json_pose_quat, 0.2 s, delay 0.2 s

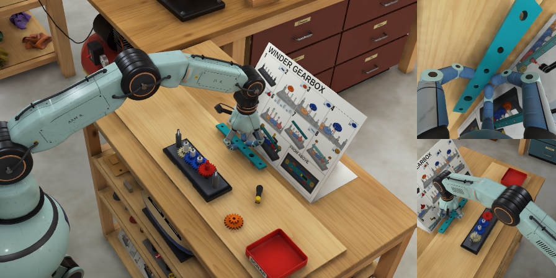R 624 -194 23, 0 1 -100, 99 -13 -1, 25, tips 0 -30 133, 11 11 130, -11 11 130. Base. Camera -288 -1022 1222, 49 53 -69, 75 -66 2
{"arm": {"position": [0.624, -0.194, 0.023], "rotation": [0.004, -0.753, -0.659, -0.001], "gripper": 0.025, "thumb": [0.000, -0.030, 0.133], "index": [0.011, 0.011, 0.130], "middle": [-0.011, 0.011, 0.130]}, "base": [0.000, 0.000, 0.000]}

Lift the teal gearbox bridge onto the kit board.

{"arm": {"position": [0.624, -0.193, 0.024], "rotation": [-0.024, -0.752, -0.658, -0.022], "gripper": 0.009, "thumb": [0.000, -0.022, 0.129], "index": [0.008, 0.004, 0.127], "middle": [-0.009, 0.005, 0.127]}}
